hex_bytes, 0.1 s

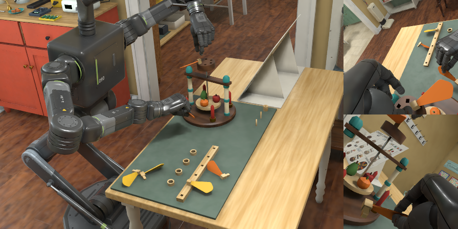R -9 842 1404, 56 77 30, 68 -64 36, 0, tips 15 40 123, 17 51 125, 7 45 63, -10 43 56, -22 41 51. L 52 656 1546, -4 100 -6, -34 5 94, 11, tips 15 -28 124, 15 -66 125, 6 -44 71, -10 -41 64, -22 -40 57. Base. Camera 955, -4 52 86, 100 8 0

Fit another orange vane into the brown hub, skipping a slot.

80A89778E77D9357F3FFF80080080080080080080080080080080080080080080086B7B17AF8898A48C7DE180080080080080080080180180D800800800800800800800800800
